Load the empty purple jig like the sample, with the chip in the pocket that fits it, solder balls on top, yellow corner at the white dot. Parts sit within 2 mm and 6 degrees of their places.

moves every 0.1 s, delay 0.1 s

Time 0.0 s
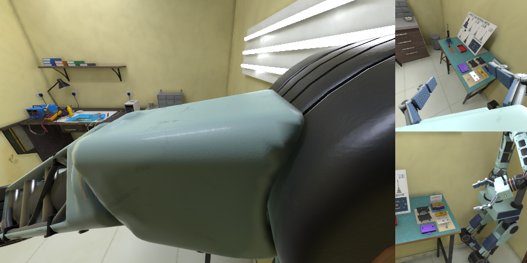C527 R471586331544554572590470468138e518510262

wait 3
Re501500506
hold
Re502501507
hold
Re502501508
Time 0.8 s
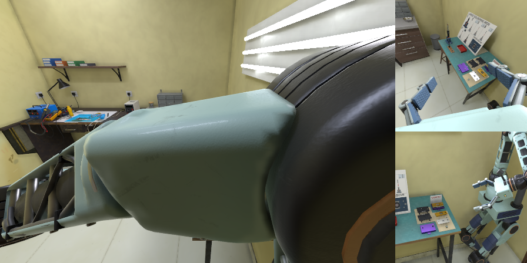C527 R471586331544555571590470468138e519510264

hold
Re502501511
Re502501513
Re502502514
Re502502515
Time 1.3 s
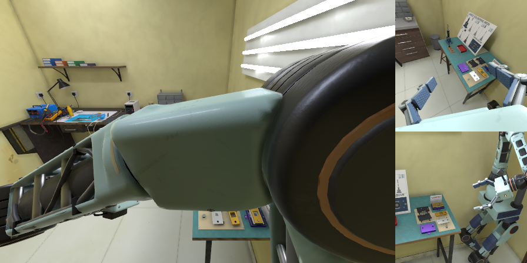C527 R471586331544555571590470468138e520511270

Re502503517
Re503505521
Re503506525
R502501501500500500460e504506524
R509504504499500500460e509502511
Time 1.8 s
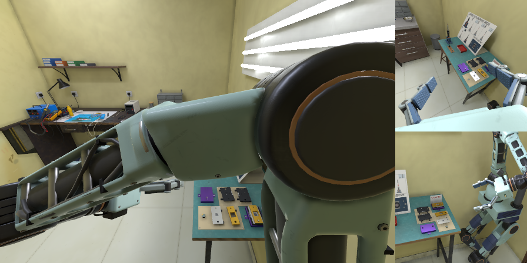C527 R471586331543555572590471468138e522513281

R517508507498499501460e517498498
R522510508497498502460e523495487
R525511510496498502460e528497494
R528514512496498503464e535504512
R536517516495498504500e548512528
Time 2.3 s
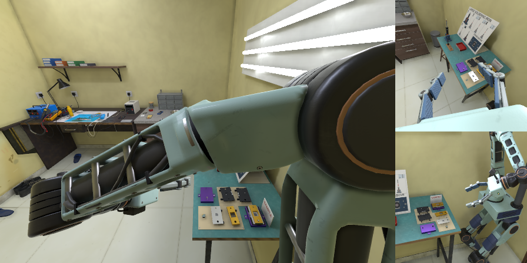C527 R482591336539560570592472472081e536513282

R543519518494498504500
R546521519493498505500
R545522519493497505500
R543522519494497504500
R543523519494498504500
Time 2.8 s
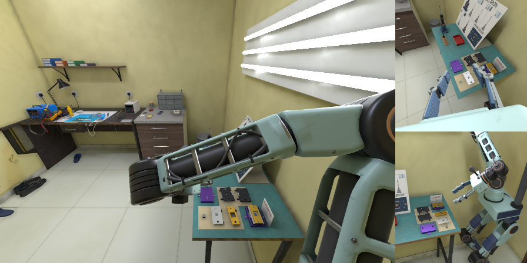C527 R504602345529571564596478480067e571527295

R543524519494498504500
R543524519494497504500
R542524519494497504500
R542524520494497505500
R541525520495497505500
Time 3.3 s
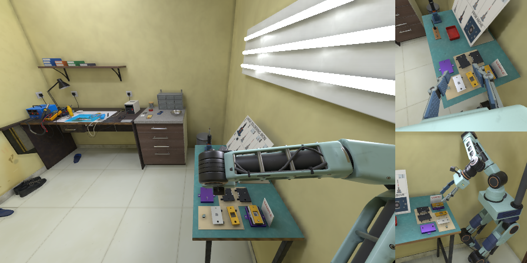C527 R527615356519580556598485488067e599547289

R541527520495497505500e535539481
R503499499500500500500
hold
R503500500500500500500
hold
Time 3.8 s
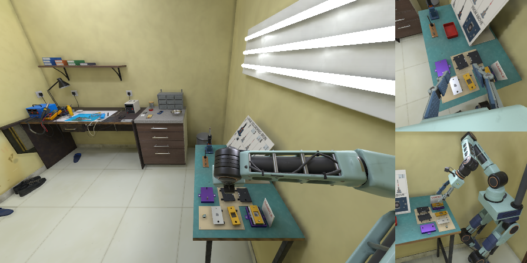C527 R530616358518581555598485490067e600548289

hold
Re497493495
Re493485489
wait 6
B500501500
B500506500
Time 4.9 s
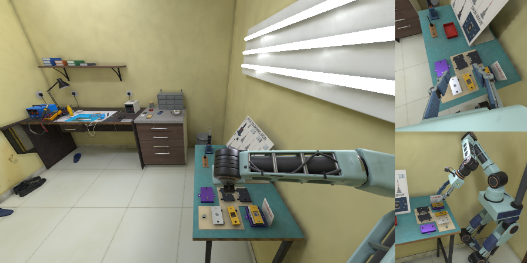C527 R530616358518581555598485490067e599547288

B500513500
B500521500
B500526500
B500530500
B500532500
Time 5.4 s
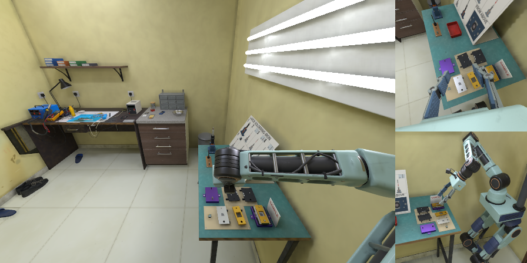C527 R530616358518581555598485490067e599547288

B500532500
B500529500
B500526500
B500522499
B500516499
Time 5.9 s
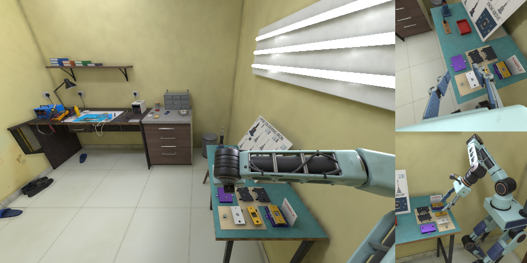C527 R530616358518581555598485490067e598547288

B500508500
hold
hold
hold
hold
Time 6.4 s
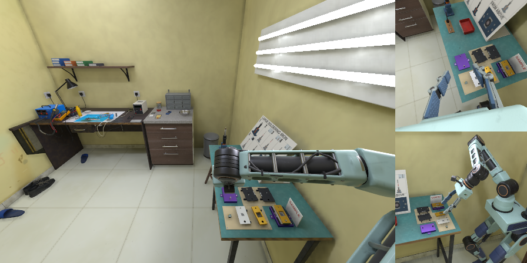C527 R530616358518581555598485490067e599547288

hold
R501501500
R503505502498499500500e501500498
R508512506494498501500e502500495
R516520510490497502500e504500491
R525527514488496504500e507501487
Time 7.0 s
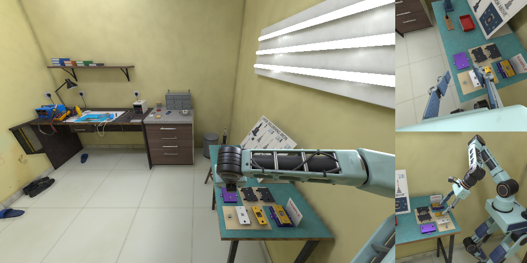C527 R534621360516586549599485493067e600547286

R533531518488496506500e508501484
R543532521490496507500e508501481
R554531523494496508500e508501478
R564529523498497508500e509501476
R568524519501499506500e507501478
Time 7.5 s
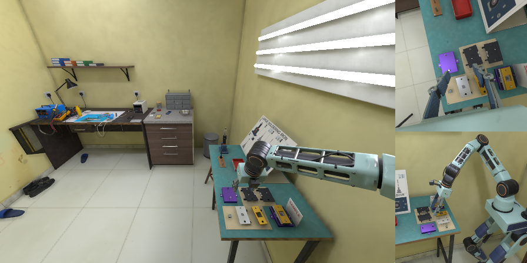C527 R559638372501594535600498502067e604548277

R570520514504500503500e505500480
R564515509505501501500e504499482
R552510505505501499500e502499486
R534506502e500498491
R515502500
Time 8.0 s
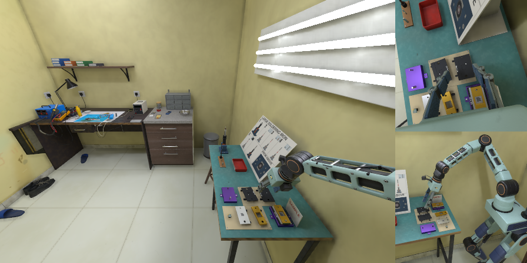C527 R589646377499591541600501502067e607548269

R503500500501501499500
hold
hold
R498504503
R496508506
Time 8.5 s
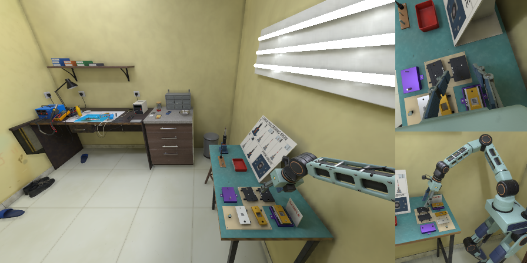C527 R589647377500591541600500501067e606548269

R496511508
R497512507
R498513506
R499511505
R500509504
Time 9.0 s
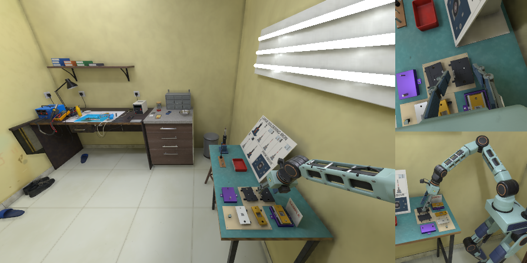C527 R588653381500591541600500501067e607550275

R500507504
R501505503
R500503502
hold
hold
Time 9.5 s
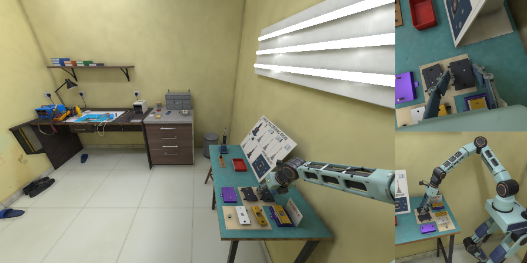C527 R588656382500591541600500501067e607552277

hold
R500500500500500500484
hold
hold
hold
hold
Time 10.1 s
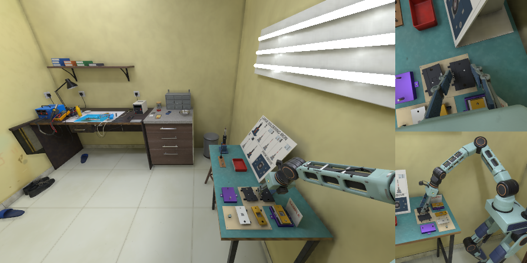C527 R588656382500591541600500501057e607552277

hold
R498496499500500500494
R494488499
R484483498
R469484498e488484503
R455488497e484482509
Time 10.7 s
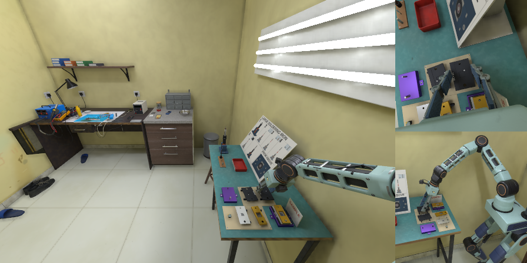C527 R583650381500591542600500501057e603546277

R448491496e479480513
R446494495e477481515
R445496495e477483518
R448499495e478486519
R453501496e480490518
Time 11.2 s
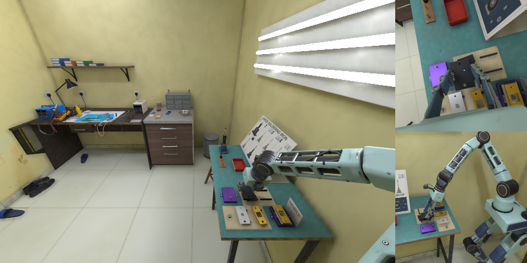C527 R555647379500591541600500501057e591537285

R462502496e483494516
R473503497e489497512
R484503498
R493502500
hold
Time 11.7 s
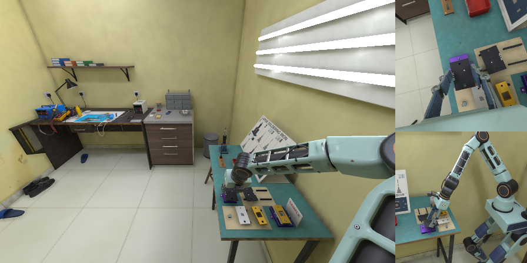C527 R539648377500591541600500501057e585535291

hold
hold
R501501505
R502503510
R502506512
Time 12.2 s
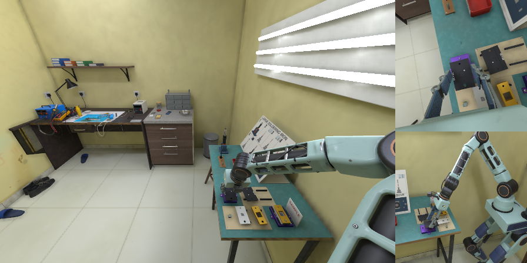C527 R539648378500591541600500501057e585535292

R501507511
R501509507
R500509502
R500509500
R500508500
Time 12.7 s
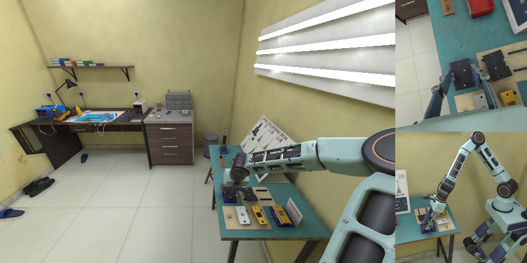C527 R540652382500591541600500501057e586539297

R500505500
R500503500
R500502500
hold
hold
R501501500500500500510
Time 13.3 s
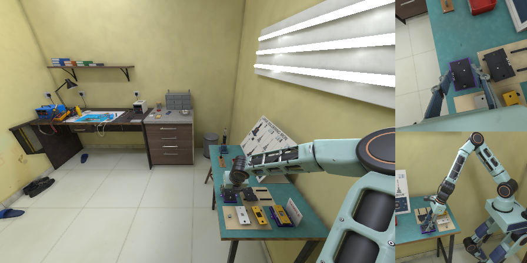C527 R540655382500591541600500501057e586540298

hold
hold
hold
R499495498499500500500
R499488494498500500500
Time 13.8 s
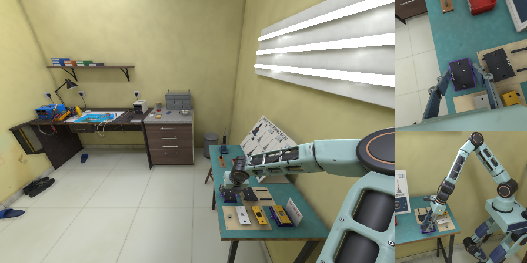C527 R540654382500591540600500501067e586539298

R498484486494500500500e501494489
R496485474489500500500e503496489
R494489464485500500500e504497491
R492495457483499500500e503499495
R492501457483499500500e503502499
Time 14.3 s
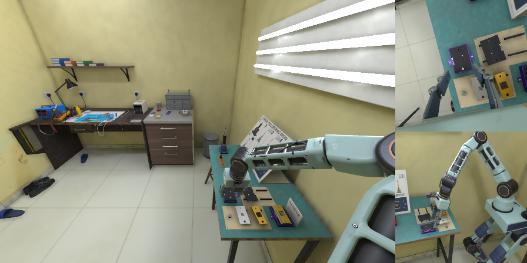C527 R537648367500598521600500501067e587537293

R493505461484500500500e503504503
R494508469487500500500
R496511480490500500500
R498509490493500500500
R499504496
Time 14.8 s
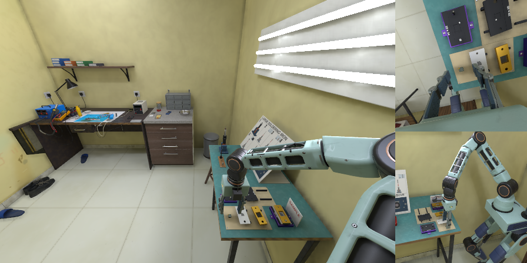C527 R535652353500600501600500502067e587539295

R500501499
hold
hold
hold
R500503500500500500460
R500505500500501500460
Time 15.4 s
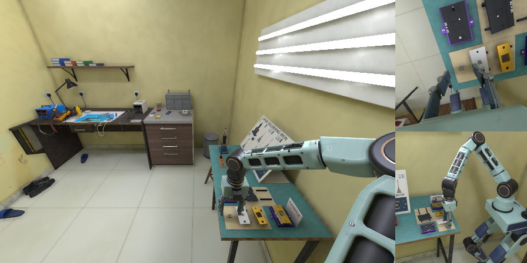C527 R535652353500600500600500502067e588540296

R500507500500501500460
R500507500500501500464
R500507500
R500506500
R500505500
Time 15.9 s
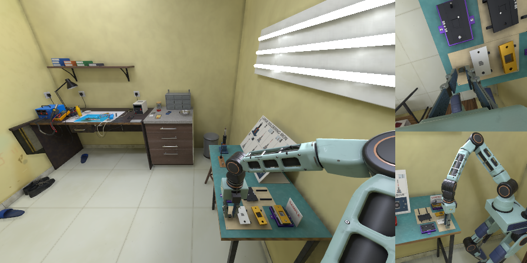C527 R535656352500600500600500500025e587541298

R500504500
hold
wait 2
R500501500
hold
hold
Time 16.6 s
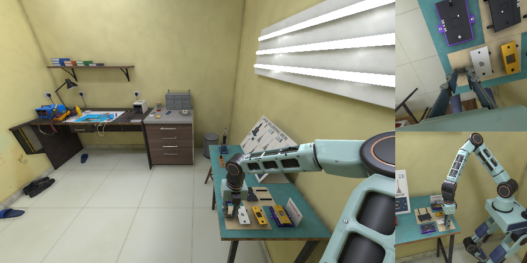C527 R535657352500600500600500500025e587542299

hold
R500500500500500500486
hold
hold
hold
hold
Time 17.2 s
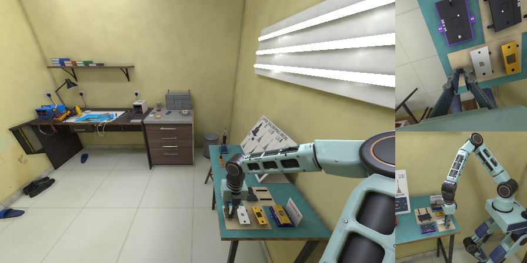C527 R535657352500600500600500500014e587542299

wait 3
R500496501500502500500
R500490502500506500500
R501486506500514500500
R502486512500523500500
R503488518500530500500
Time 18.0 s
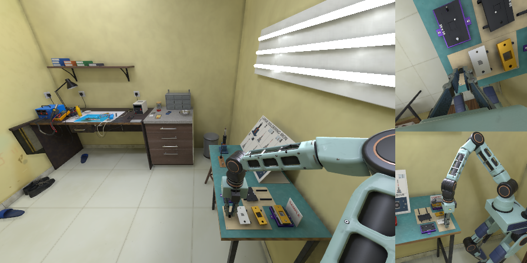C527 R535653354500600500599500485014e585538297

R504491523500534500500e490497507
R504494525501535500500
R504497525501535500500
R504497526501536500500
R504499526501535500500
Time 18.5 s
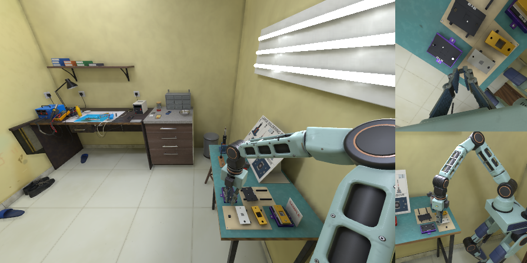C527 R537649367500600500570500428014e578537303

R504501526501535500500
R504503525501535500500
R504506521501532500500e492507514
R503509516501527500500
R502508510501519500500
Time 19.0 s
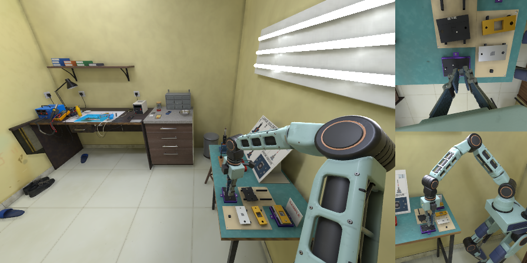C527 R539651380500600500513500401014e573540310

R500503505500509500500
hold
hold
R500502500500500499500
R500505500
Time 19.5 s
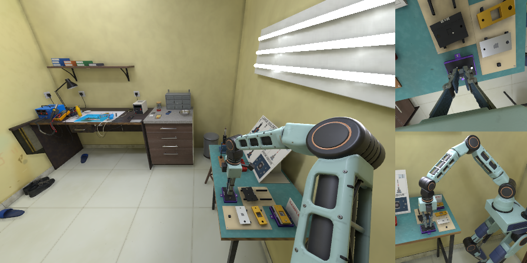C527 R540653382500600500500500400014e572540312

R499505500500500499500
R500504500
hold
R500502500
hold
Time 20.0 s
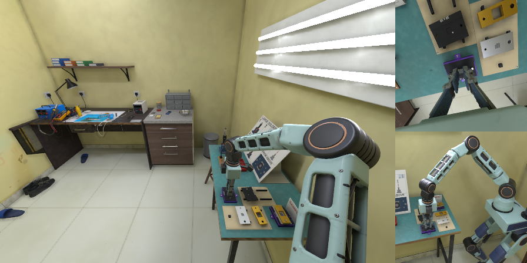C527 R539655382501600500500500400014e571541313

R500501500
hold
hold
R500500500500500500510
R500500500500500500505
hold
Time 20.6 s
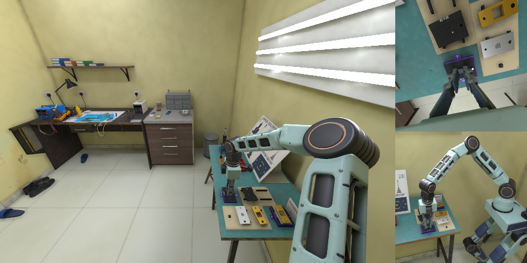C527 R539655382501600500500500400021e571541313

hold
hold
hold
hold
hold
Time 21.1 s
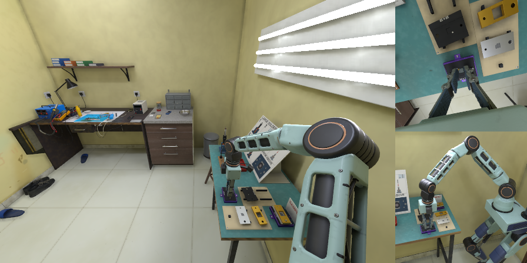C527 R539655382501600500500500400019e571541313

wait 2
R500493500500498500500
R501487498501494500500
R503486492503485500500
R504489486505477500500
R506491482506472499500
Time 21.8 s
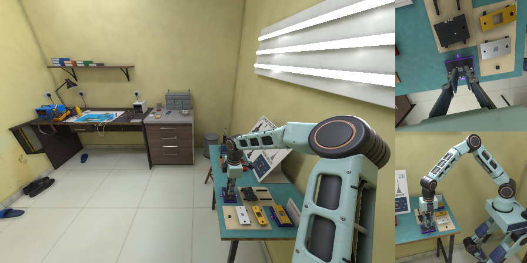C527 R540650380501600503516503401019e573536306

R507493479506469498500e514486470
R507495478506469497500e514488470
R507496477507469496500e512488468
R508497476507468495500
R508499477506469495500
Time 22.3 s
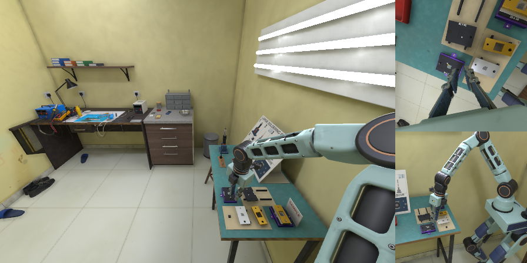C527 R544647368501598517568512428019e579529289

R508500477506469494500
R508501476507469493500
R508503477507470492500
R508505479506471492500
R506508484505474492500e505499482
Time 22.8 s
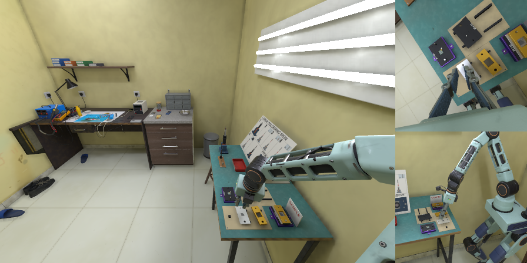C527 R549648355499595531598507480019e582525272

R504510491504480493500e504501493
R501507496503489496500
R500502499501497499500
hold
hold
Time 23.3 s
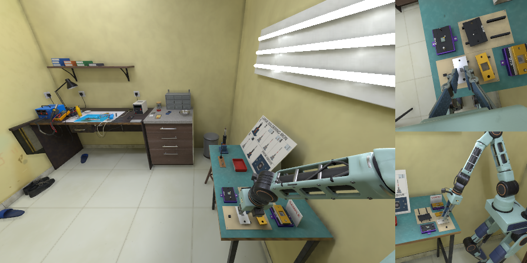C527 R550650352499593536600500505019e582525270

hold
hold
R500503502500500500537
R500507503
R500508504
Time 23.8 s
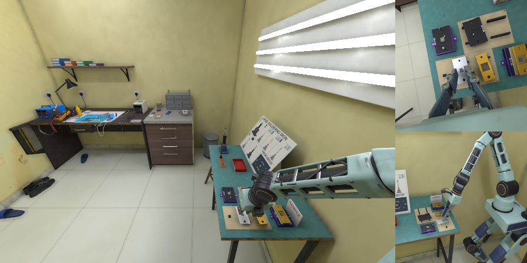C527 R550652352499593536600500504032e583525272

R500508503
R500508503
R500507503
R500506503
R500504502
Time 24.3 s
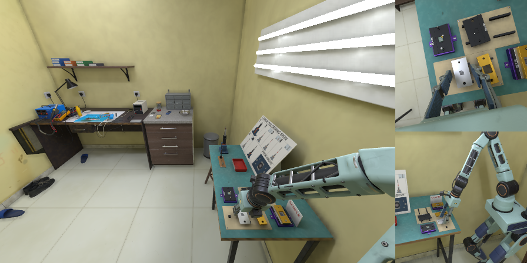C527 R550656354499593536600500504056e584527277

hold
R500500500
hold
hold
R500500500500500500484
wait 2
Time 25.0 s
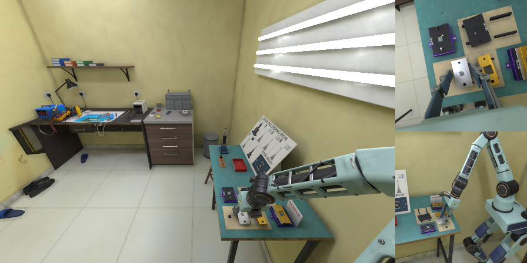C527 R550657354499593536600500504054e584528278

hold
hold
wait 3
R500499501
R499490503500501500500
R497482508
